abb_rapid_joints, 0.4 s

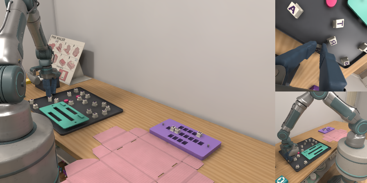R joints -60 48 96 0 37 -56, 322 505 787, -1 -1 -100, -90 -44 1, 15. Torso joints 145. Base. Camera -66 -869 1371, 55 74 -38, 81 -59 2
MoveAbsJ [-59.9,47.7,95.7,0.4,36.9,-56.2], vmax, fine, tool0;
g_MoveTo 15.1;
Set_torso [145.0];
Set_base [0.0,0.0,0.0];

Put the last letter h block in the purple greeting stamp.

MoveAbsJ [-59.9,46.4,96.0,0.4,38.0,-56.2], vmax, fine, tool0;
g_MoveTo 0.0;
